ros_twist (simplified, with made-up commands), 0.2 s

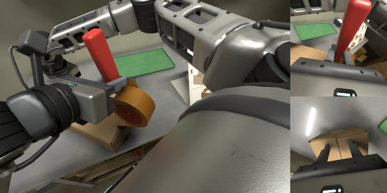R 508 -52 939, 7 7 -100, 39 -92 -3, 57. L 289 -143 1123, 27 -86 -43, -91 -37 18, 22. Base. Head -43 53. Camera 94 -50 1338, 44 -41 -80, -68 -73 0

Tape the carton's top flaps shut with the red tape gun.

right_twist: {linear: {x: 0.000, y: 0.000, z: 0.000}, angular: {x: 0.00, y: 0.00, z: 0.00}}
right_gripper: {position: 0.058}
left_twist: {linear: {x: 0.008, y: 0.003, z: 0.006}, angular: {x: 0.00, y: 0.00, z: 0.00}}
left_gripper: {position: 0.000}
cmd_vel: {linear: {x: 0.000, y: 0.000}, angular: {z: 0.00}}
head: {pan: 0.00, tilt: 0.00}
